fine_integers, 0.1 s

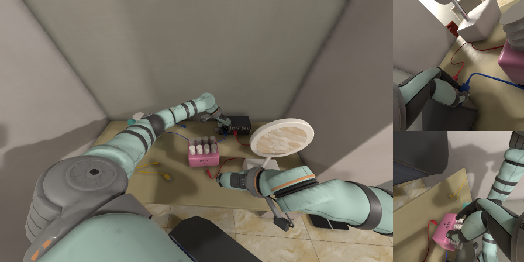R 298 84 974, 45 23 -86, -46 89 0, 18, tips 12 18 105, 13 60 105, 5 37 63. L 587 229 846, 6 -2 -100, -28 96 -3, 2, tips 22 -31 103, 13 -54 106, 6 -38 52. Base. Head 35 42. Camera 112 46 1386, 53 43 -73, 57 -82 -6
29780,8387,97443,-6263,25493,1654,1792,1244,1799,10466,1304,6032,10518,484,3671,6258,58718,22879,84628,-4313,30577,-385,204,2151,-3131,10317,1251,-5400,10599,599,-3792,5225,0,0,0,6123,7321

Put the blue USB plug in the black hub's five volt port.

30008,8497,97360,-6278,25520,1628,1791,1237,1844,10482,1291,6053,10520,479,3671,6269,58944,23277,84448,-5047,30472,-352,0,1610,-4934,9573,1751,-2837,9544,584,-3795,5280,13,-3,3,6107,7332
